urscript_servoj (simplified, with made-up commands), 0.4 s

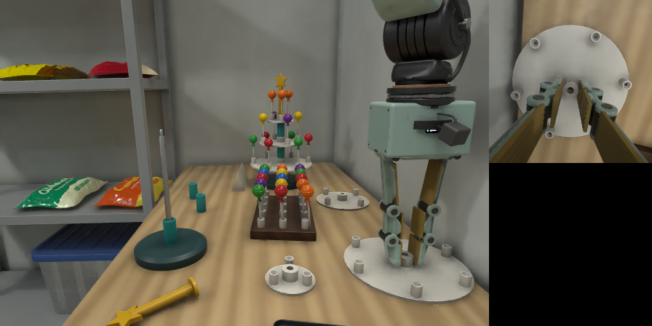R joints 55 69 67 0 44 -55, 599 -801 33, 0 0 -100, -1 100 0, 24. Torso joints 221. Base. Camera 125 -542 296, 97 1 -23, 0 -100 -3
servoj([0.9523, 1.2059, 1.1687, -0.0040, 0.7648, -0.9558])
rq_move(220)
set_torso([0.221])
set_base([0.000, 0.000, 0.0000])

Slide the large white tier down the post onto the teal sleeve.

servoj([0.9524, 1.1876, 1.1763, -0.0040, 0.7750, -0.9559])
rq_move(234)
set_base([0.000, 0.000, -0.0002])
